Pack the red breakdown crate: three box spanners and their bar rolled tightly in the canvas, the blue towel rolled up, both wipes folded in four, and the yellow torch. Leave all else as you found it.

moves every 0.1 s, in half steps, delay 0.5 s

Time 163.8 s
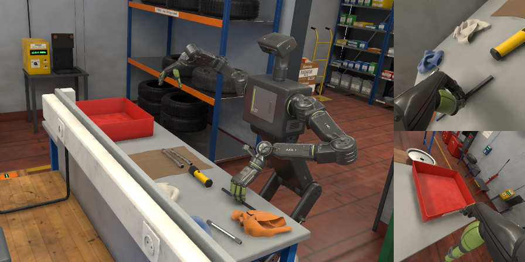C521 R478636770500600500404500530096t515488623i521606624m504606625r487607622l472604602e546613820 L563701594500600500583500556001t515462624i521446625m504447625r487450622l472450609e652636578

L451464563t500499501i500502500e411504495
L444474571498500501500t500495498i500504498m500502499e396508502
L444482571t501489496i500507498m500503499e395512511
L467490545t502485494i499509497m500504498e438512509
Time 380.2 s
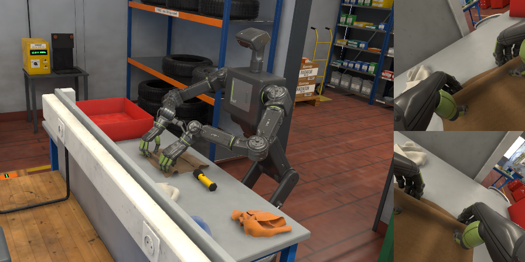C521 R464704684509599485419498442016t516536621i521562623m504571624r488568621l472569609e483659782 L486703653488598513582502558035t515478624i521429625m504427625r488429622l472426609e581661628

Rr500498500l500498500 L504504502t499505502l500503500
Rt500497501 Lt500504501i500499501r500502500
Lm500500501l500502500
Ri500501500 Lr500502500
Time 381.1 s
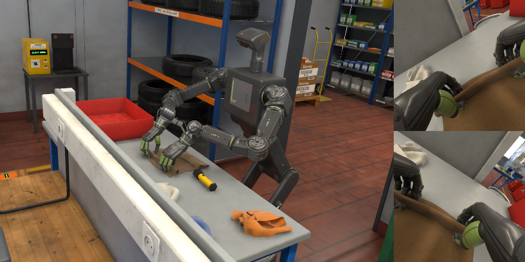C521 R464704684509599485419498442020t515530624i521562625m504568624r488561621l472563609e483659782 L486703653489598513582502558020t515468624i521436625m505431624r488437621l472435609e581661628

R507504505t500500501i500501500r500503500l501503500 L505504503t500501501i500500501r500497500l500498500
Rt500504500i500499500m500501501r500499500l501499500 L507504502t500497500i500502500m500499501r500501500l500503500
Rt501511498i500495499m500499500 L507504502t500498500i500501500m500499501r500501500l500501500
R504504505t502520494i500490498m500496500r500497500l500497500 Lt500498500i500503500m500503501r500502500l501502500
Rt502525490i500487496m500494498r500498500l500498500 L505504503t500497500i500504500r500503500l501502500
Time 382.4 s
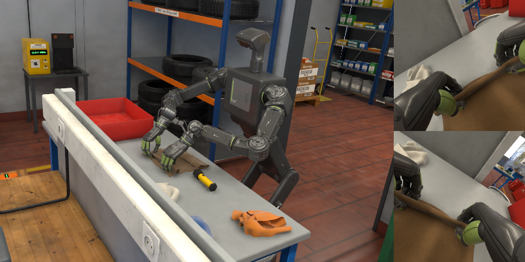C521 R465704684509599485419499442000t516546620i521559624m505561623r488560621l473562609e483660782 L487703653489598513582501558013t515467625i521440626m504438625r487440621l472438609e582661627

Rt502516493m500496499r500499501l500498500 L504502502t503476489i499514494
Ri499485495l500498500
R503502503r500499500 Lt503476489i499515494m500505498r500501501
Rt502516492i498484494m500496499r500499500l500498500 Ll500501500
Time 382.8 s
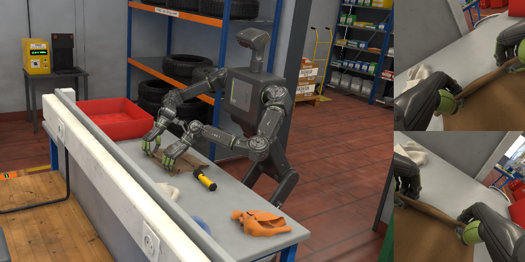C521 R466704684509598485419499441000t516546620i521558625m505559623r488557621l473560609e483660783 L488703654489598513582501558005t515463624i521444626m504443624r487444621l472441609e582661627

Rt502517492i498484494
Rr500499500 Li499517493m501505498
Ri498483494l500499500
Rm500495498 Lt503476488r499500500l500501500
Ri498483493l500499500
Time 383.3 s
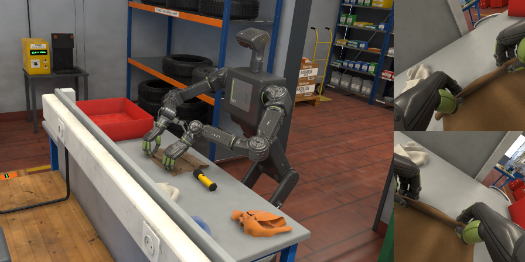C521 R466704685510598485419499441000t516547621i522558626m504558624r488555621l472557609e483660783 L488703654489598514582501558000t515459623i521445625m504445624r488448621l472446609e582661627

R501500504t503518491r500499501 L506500501
R504488505i500482493 L507488502
R506474508 L508474504
R508466509 L509466505t502476489r501500500e497482493
R512468511 L513468507m500505498
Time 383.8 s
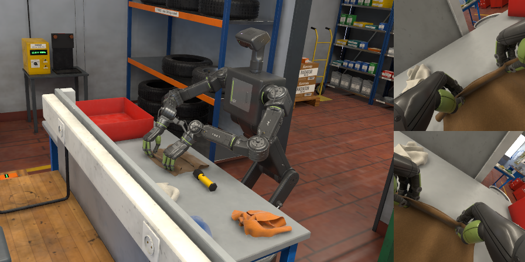C521 R466704685510598485419500441000t515547621i521558626m504557624r488553621l472556609e483660783 L488703654489598514582501558000t516458623i522445626m504445624r488450621l472447609e582661627

R513470510 L515470509
R513474510 L513472510502500499500
R514474511l500499500 L515474509
R514474511 L516474510r500501500
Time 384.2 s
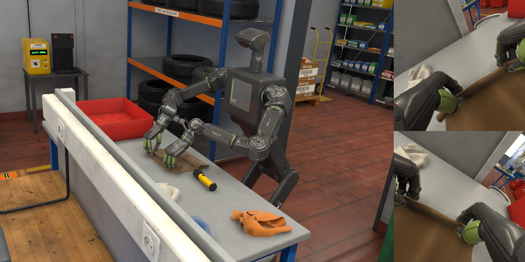C521 R467701685510598486419500442000t516547621i522558626m504557624r488552622l472555609e483659783 L489700654489598514582501558000t516457623i523445626m504446624r487450621l472448609e582660627

R514474511 L516474510
R513474510 L515476509
R511484507 L509484505
hold
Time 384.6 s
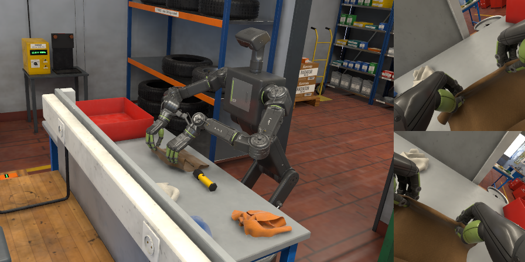C521 R469695687510598486419500442000t516547621i523557626m504557624r488552622l472555609e482657785 L492694656490598514582500558000t517457623i523444626m504446624r488450621l472448609e582657625

R501498502
hold
R503496503 L504496502
R512488508 L512488508
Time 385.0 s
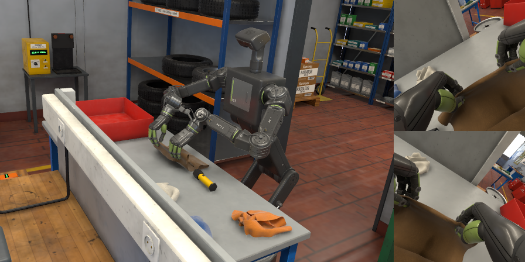C521 R472690689510598485419500442000t516547621i523557626m504557624r488552622l472554609e481655786 L494689658490598514582500558000t517457623i523444626m504446624r488451621l472448609e583656624

R521478516 L523478515
R526474520 L529474520
R528474521e495486509 L529474520
R530478522 L529478520
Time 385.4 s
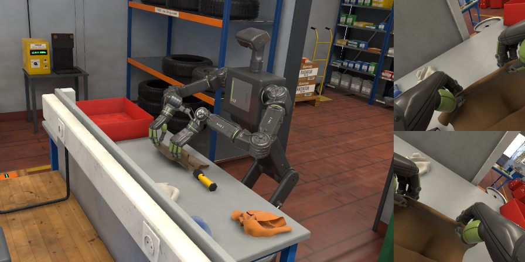C521 R472689689510598486419500442000t516547621i523557626m504557624r488552622l472554609e481655786 L494689658490598514582500558000t517457623i523444626m504446624r488451621l472448609e583656624

R530482522 L532482520
R530488522 L533488522e505494496
R533492525 L533492522
R533496525 L533496522
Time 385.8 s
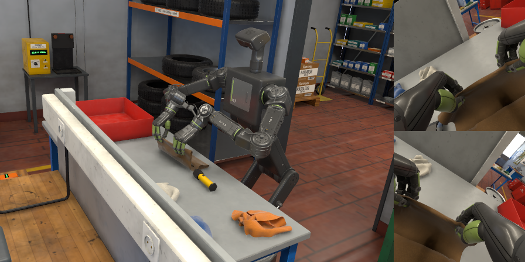C521 R477685693510598485419500442000t516547621i523557626m504557624r488552622l472554609e481654788 L499684662490598514582500558000t517457623i523444626m504447624r488451621l472448609e584655624

R533500525 L535500523
R533504525 L535504523
R532506523 L533506522
R530510522 L532510520
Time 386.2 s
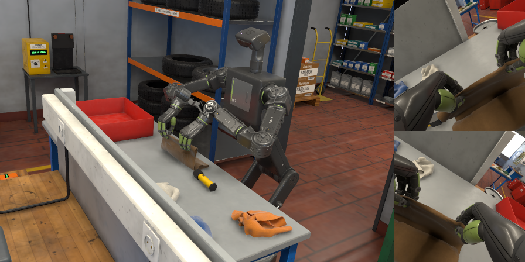C521 R483682697510598485419500442000t516547621i523557626m504557624r488552622l472554609e480653791 L505681666490598514581500558000t517457623i523444626m504447624r488451621l472448609e584654623

R530516522 L532514520
R528518521 L529516520
R526520520 L526520520
R522522518 L524522517
